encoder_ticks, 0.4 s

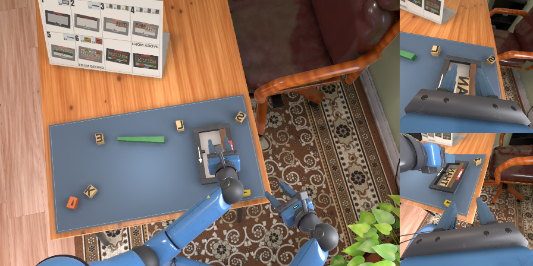R joints 18 -7 113 50 -82 116, 490 -172 850, 53 63 -57, 76 -65 0, 46. L joints -36 12 89 -48 -72 -117, 595 42 837, 75 34 -57, 41 -91 0, 42. Torso joints 623. Base. Camera 170 -10 2211, 31 8 -95, 27 -96 0
2255,1966,3331,2618,1117,3365,46,1643,2180,3056,1500,1226,717,42,623,0,0,2048

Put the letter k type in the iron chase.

2254,1966,3332,2617,1117,3366,46,1643,2180,3058,1500,1225,716,42,623,0,1,2051
